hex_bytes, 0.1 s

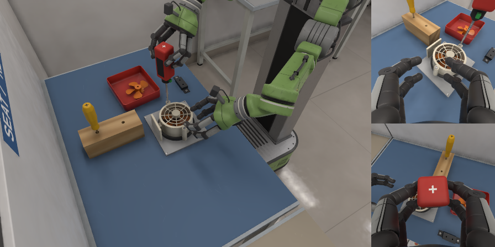R -59 496 623, -46 72 -52, -76 -1 65, 35, tips 19 -26 145, 18 25 145, -18 25 146, -18 -26 145. L 30 612 491, -75 62 25, 32 0 95, 42, tips 19 29 147, 18 -29 146, -18 -29 146, -18 29 147. Base. Camera 747, 0 79 62, 100 -1 0

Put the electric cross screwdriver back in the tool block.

800800800800800800D82800800800800800800800800800800800800800800800800800800AAD800800800800800800800800800800800800800800800
